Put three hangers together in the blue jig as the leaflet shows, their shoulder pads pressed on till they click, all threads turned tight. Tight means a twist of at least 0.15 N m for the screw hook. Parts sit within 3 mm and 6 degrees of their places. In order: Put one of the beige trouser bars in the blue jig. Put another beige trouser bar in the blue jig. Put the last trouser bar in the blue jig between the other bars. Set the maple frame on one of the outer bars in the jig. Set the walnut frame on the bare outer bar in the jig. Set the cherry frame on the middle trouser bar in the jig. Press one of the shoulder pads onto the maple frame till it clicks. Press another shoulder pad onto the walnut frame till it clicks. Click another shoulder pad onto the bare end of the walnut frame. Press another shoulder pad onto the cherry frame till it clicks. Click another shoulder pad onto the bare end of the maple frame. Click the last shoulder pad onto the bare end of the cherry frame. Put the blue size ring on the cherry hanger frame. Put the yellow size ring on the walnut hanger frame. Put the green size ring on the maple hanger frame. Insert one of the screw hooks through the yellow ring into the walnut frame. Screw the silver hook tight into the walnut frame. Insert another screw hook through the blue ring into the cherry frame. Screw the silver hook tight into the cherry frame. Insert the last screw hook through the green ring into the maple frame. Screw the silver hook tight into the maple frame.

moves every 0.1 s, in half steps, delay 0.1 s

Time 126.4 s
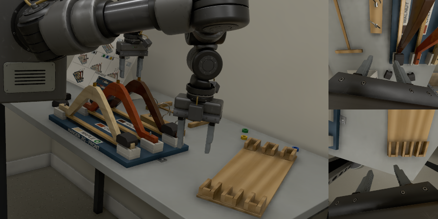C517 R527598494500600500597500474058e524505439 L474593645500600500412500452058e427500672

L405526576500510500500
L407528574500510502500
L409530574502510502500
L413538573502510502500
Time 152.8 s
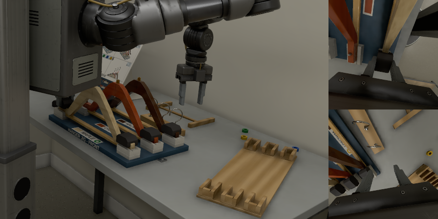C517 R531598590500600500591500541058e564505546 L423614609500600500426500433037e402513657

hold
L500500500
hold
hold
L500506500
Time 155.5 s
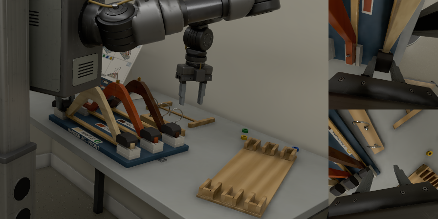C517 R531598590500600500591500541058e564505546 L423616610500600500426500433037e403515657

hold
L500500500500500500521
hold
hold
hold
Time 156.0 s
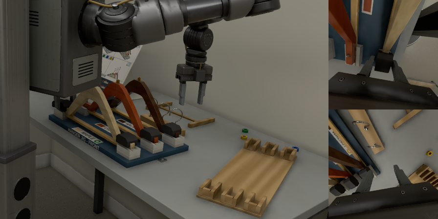C517 R531598590500600500591500541058e564505546 L423616610500600500426500433055e403515657

L498488498
L498466500
L497444506500496500500
L494432515500492500500
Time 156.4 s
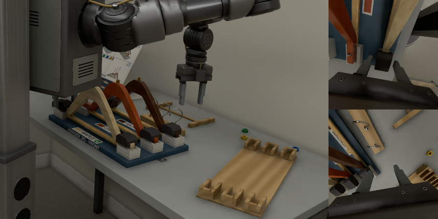C517 R531598590500600500591500541058e564505546 L422613610500600500426500433058e401509657

L488438537500490500500
L478456563500488500500
L473478583500488500500
L470492586500488500500e406492531
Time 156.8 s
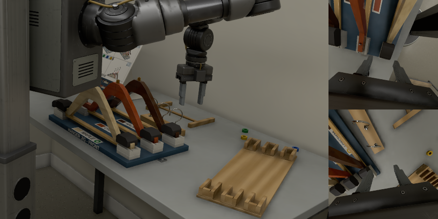C517 R531598590500600500591500541058e564505546 L421603616500600500430500429058e392501659

L474498575500488502500
L481500558500490502500
L483504558500490500500
L476508573500490500500
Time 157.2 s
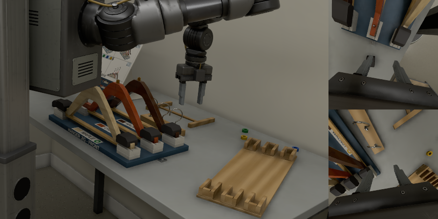C517 R531598590500600500591500541058e564505546 L415602631500600500436500423058e373501665

L470516586500488500500
L471528582500488500500
L478538561502488500500
L489546533502490500500
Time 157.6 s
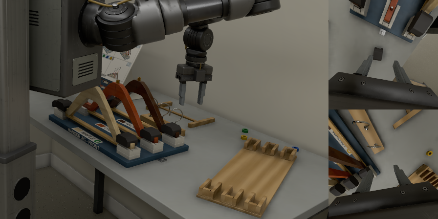C517 R531598590500600500591500541058e564505546 L411604645500600499441499419058e363505667

L496538512
L500522502
hold
L500500500
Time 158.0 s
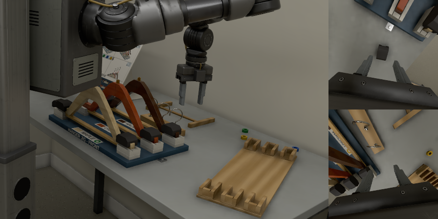C517 R531598590500600500591500541058e564505546 L409612649500600500445500416058e361511669

L500500500500498500500
hold
hold
L502520502e508510501
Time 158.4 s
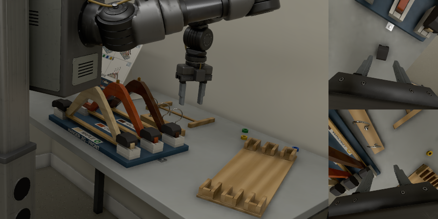C517 R531598590500600500591500541058e564505546 L409612649500600500446500416058e361511669

L501544504e514528504
L501566504
L500572502
L500566502
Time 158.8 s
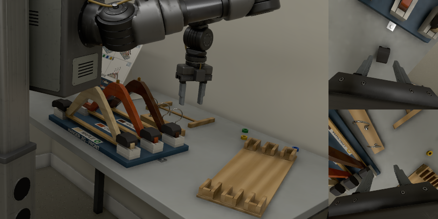C517 R531598590500600500591500541058e564505546 L410618650499600500446500416058e363515669

L500552500
L500530500
hold
L500500500
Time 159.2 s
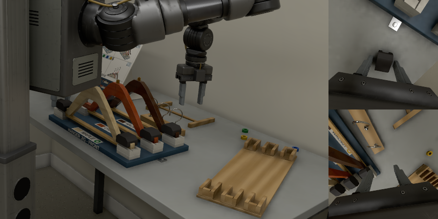C517 R531598590500600500591500541058e564505546 L410629650499600500446499416058e365524670

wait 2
L500500500500500500460
L500500500500500500460
L500500500500500500460
L500500500500500500460
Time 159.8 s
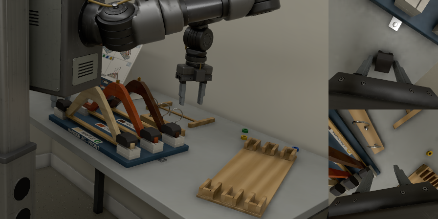C517 R531598590500600500591500541058e564505546 L410629650500600500446500416054e365524670

L500500500500500500460
hold
L500488500
L500468498500502500500
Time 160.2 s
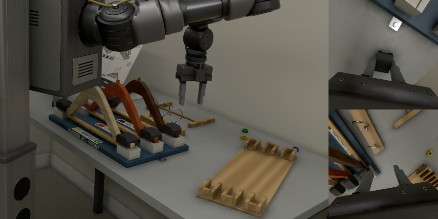C517 R531598590500600500591500541058e564505546 L410629650500600500446500416037e365524670

L507442493500506500500
L519422483500510500500
L535412469500512500500
L552414454500514500500e554426478
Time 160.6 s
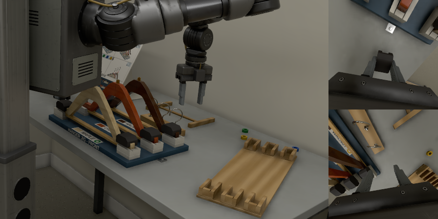C517 R531598590500600500591500541058e564505546 L412618648500600500442500418037e365517670

L564424443500514500500
L573436439500514500500
L575456435500514500500
L580480430500514500500
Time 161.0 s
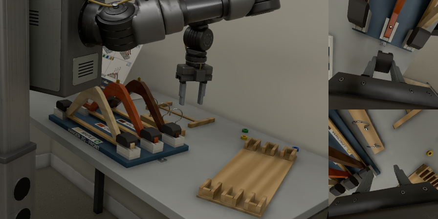C517 R531598590500600500591500541058e564505546 L426603636500600501434500425037e381503663

L576506433498514500500
L563530445498514500500
L542544464500512500500e559532483
L521548481500508500500e538536492
